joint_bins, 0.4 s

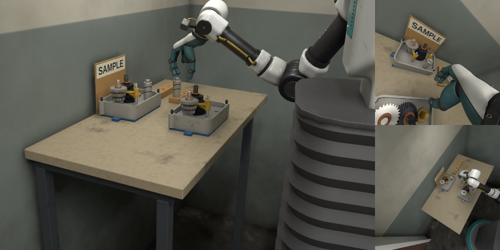R joints 22 23 105 6 -93 30, 510 -392 943, 0 1 -100, 87 -50 0, 48, tips 15 15 125, 24 77 125, 6 78 125, -10 40 66, -22 39 59. Torso joints 359. Base. Camera 186 857 1261, 22 -91 -36, -97 -25 4

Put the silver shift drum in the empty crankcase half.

151 128 79 101 137 162 118 128 129 128 128 127 128 128 127 128 128 128 128 128 128 128 128 128 128 128
